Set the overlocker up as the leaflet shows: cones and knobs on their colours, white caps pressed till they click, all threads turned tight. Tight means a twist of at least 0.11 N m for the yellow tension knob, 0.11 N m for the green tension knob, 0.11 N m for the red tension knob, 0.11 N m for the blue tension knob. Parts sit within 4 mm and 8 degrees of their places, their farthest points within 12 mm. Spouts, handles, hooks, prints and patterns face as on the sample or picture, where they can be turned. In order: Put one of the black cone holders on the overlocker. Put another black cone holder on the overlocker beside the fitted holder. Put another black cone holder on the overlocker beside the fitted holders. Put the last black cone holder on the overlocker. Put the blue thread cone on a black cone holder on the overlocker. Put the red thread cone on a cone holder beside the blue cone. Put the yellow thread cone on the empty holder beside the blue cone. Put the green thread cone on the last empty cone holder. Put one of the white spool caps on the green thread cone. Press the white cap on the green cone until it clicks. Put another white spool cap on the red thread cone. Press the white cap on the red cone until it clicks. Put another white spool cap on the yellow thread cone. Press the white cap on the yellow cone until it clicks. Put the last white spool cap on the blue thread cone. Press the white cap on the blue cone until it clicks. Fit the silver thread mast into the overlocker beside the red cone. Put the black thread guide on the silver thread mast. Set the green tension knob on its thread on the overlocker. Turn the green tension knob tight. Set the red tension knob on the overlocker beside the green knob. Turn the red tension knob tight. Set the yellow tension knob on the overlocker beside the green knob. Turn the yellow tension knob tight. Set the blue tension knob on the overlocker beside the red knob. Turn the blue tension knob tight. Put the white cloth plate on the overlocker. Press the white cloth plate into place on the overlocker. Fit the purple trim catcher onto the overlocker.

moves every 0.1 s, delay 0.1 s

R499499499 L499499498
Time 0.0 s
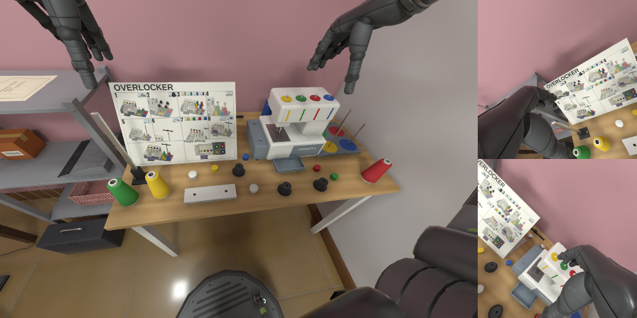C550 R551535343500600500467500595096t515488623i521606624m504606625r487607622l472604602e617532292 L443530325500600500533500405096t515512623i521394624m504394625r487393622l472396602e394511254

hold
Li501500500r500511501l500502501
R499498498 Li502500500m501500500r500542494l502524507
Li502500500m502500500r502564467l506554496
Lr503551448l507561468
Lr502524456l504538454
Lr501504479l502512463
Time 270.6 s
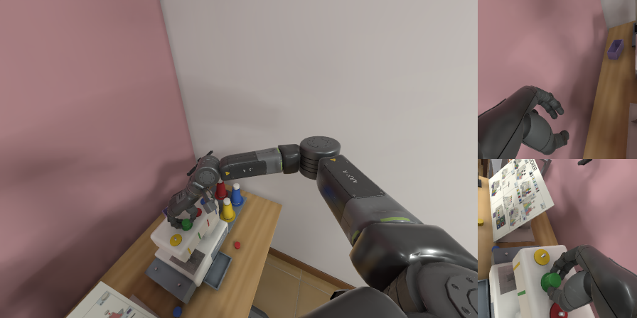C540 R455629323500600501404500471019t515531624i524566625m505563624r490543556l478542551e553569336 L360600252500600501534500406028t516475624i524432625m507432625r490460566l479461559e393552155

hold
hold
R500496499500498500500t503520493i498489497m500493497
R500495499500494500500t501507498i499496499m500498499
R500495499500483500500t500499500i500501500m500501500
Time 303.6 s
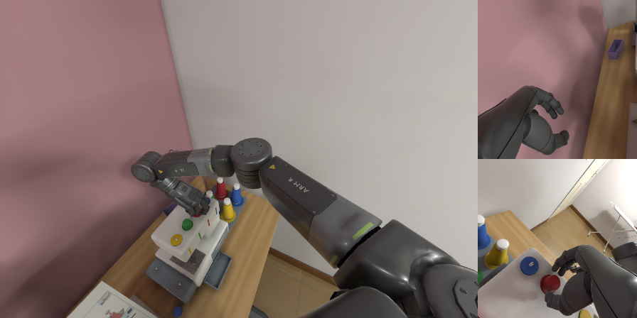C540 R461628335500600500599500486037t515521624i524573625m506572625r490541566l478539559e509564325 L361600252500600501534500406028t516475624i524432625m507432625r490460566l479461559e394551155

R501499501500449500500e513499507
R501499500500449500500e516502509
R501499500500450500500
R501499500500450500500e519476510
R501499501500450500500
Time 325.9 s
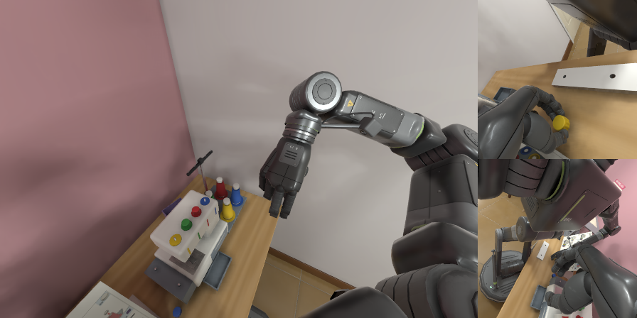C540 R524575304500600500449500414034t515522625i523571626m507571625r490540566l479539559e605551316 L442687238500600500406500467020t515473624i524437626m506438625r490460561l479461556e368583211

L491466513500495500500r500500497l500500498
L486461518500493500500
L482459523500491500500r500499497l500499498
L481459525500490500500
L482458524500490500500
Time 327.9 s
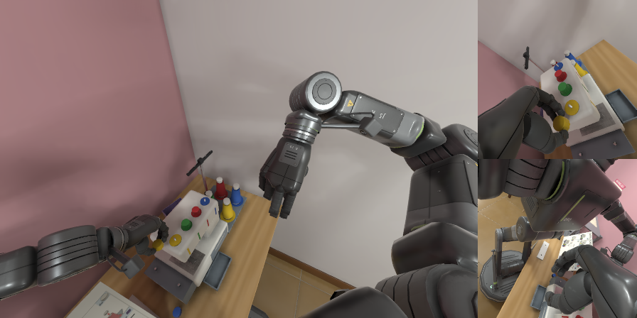C540 R524575304500600500449500414034t515522625i523571626m507571625r490540566l479539559e605551316 L442621304500600500472500404020t515473624i524438625m506438625r490458556l478458551e366563238

L517497514500492500500
L508508505
L502515500
L499511498
hold
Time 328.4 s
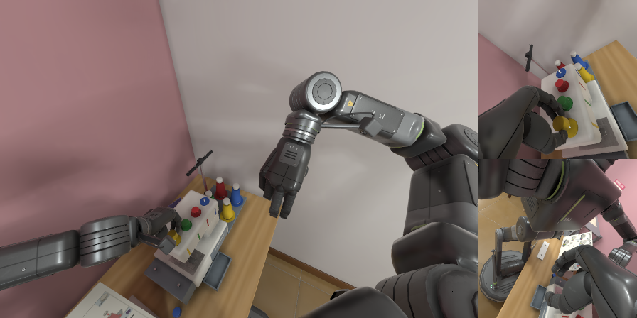C540 R524575304500600500449500414034t515522625i523571626m507571625r490540566l479539559e605551316 L448624309500600500482500402020t514473624i524438625m506438626r490457556l478458551e372566252

L499500499
hold
hold
L500499499
L500499498t502486497m500507497
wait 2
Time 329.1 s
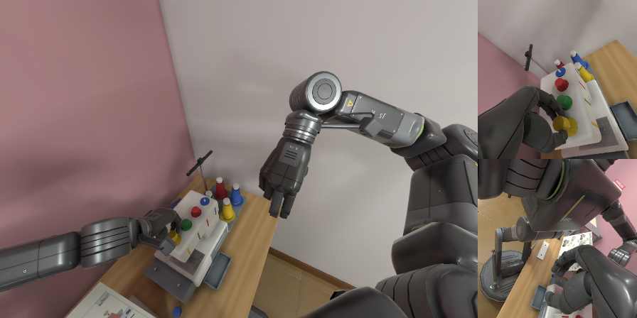C540 R524575304500600500449500414034t515522625i523571626m507571625r490540566l479539559e605551316 L448624309500600500481500402020t514473624i524438625m506438626r490457556l478458551e372567252

hold
L500501499
L501504500
L501506500
L500506500
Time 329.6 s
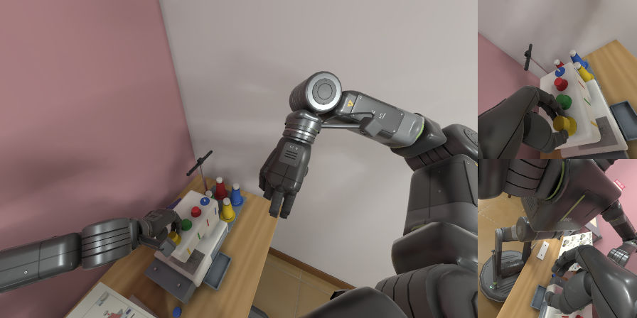C540 R524575304500600500449500414034t515522625i523571626m507571625r490540566l479539559e605551316 L449626309500600500481500402020t515473624i524438625m506438625r490457556l478458551e372568252

L499506499
L500506499
L500504499
hold
hold
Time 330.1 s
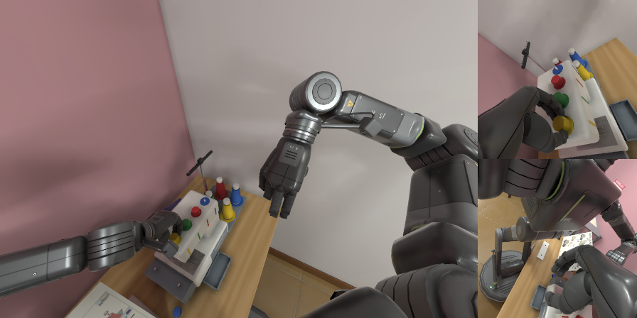C540 R524575304500600500449500414034t515522625i523571626m507571625r490540566l479539559e605551316 L448628310500600500481500402020t515473624i524438625m506438625r490457556l478458551e372570252

L500500498500502500500t501483495i498507498m500508497
L500499498500506500500t502478493i498510497m499510496
L500499498500517500500t502477492m499511495
L500500498500528500500i498511497
L500500498500533500500i498511496e494476493
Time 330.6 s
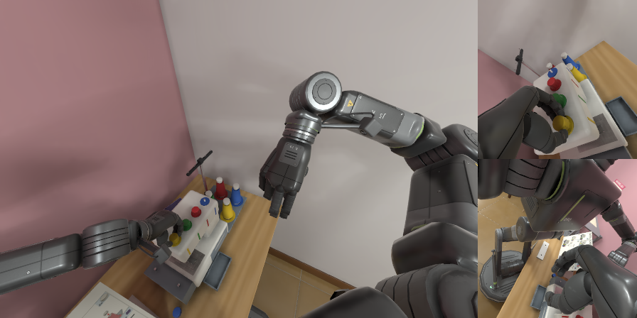C540 R524575304500600500449500414034t515522625i523571626m507571625r490540566l479539559e605551316 L448628309500600500458500409019t515472624i524437625m506438625r490457556l478458551e370566248

L500500498499534500500t501479493i498512496
L500500498499535500500
L500500498500534500500
L499499498500533500500
L499499499500535500500t500480493e505511509
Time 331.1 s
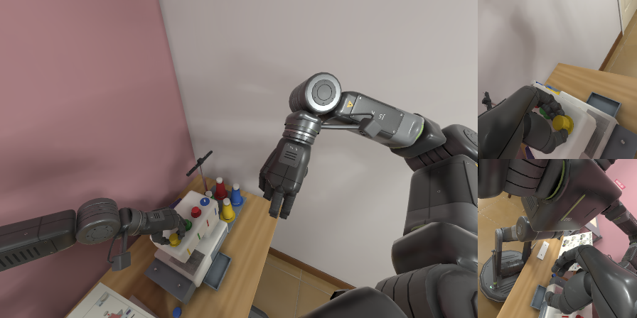C540 R524575304500600500449500414034t515522625i523571626m507571625r490540566l479539559e605551315 L448629309499600500416499446019t515472624i524437625m506438625r490457556l478458551e370557250

L499499499500538500500e507525511
L499499498500542499500
L499500499500546500500
L500499499500550500500
L499499499500552500500e527503539
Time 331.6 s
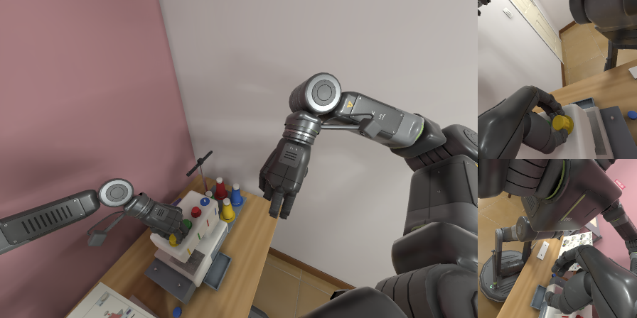C540 R524575304500600500449500414034t515522625i523571626m507571625r490540566l479539559e605551315 L449629309500600500404500529019t515472624i524437625m506438625r490457556l478458551e377567262

L499499499500553501500
L499499499500551501500
L500499499500552501500e532494533
L499499499501552500500e532488530
L499499499501552500500
